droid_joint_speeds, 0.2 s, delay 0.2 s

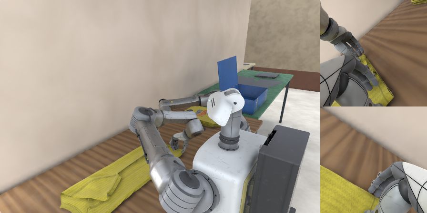R joints 75 70 -73 101 -117 67 -115, 650 -280 30, -5 1 -100, 98 -19 -5, 36, tips 14 25 134, 25 77 136, 7 77 135, -11 77 131. L joints 110 -2 -85 85 -117 82 -74, 446 -281 31, 7 -1 -100, -99 14 -8, 36, tips 14 -25 134, 25 -77 135, 6 -77 135, -11 -77 132. Torso joints 568. Base. Camera -167 623 741, 60 -71 -36, -77 -64 -2

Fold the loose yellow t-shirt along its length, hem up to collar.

[-0.03, -0.01, -0.01, -0.01, -0.03, -0.03, 0.01, 0.65, 0.000, 0.000, 0.000, 0.000, 0.000, 0.000, 0.000, 0.000, 0.000, 0.000, 0.000, 0.000, -0.07, -0.03, 0.00, -0.02, -0.07, 0.02, -0.01, 0.66, 0.000, 0.000, 0.000, 0.000, 0.000, 0.000, 0.000, 0.000, 0.000, 0.000, 0.000, 0.000, -0.002, 0.000, 0.000, 0.00]
